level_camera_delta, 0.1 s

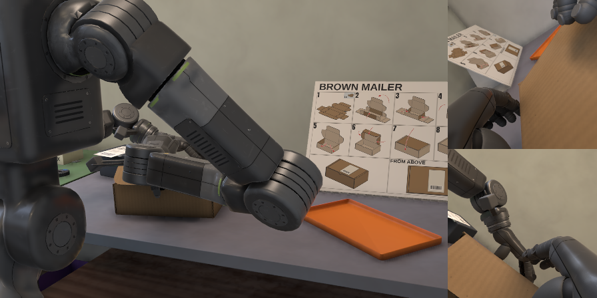R -159 313 1177, 6 72 69, 6 -69 72, 96, tips 15 -12 123, 21 103 125, 4 107 125, -13 107 122, -28 104 102. L -109 378 1330, 33 94 -11, -93 35 15, 80, tips 15 1 124, 21 -94 125, 4 -94 125, -13 -95 122, -27 -94 107. Base. Camera 427, -1 22 97, 100 4 0

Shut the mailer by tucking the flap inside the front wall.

R502491508500500500500t501501500i500502499m500500500r500501500l499500501 L499500500500500500499t500500500i500500500m500500500r500500500l500499499 B500500500
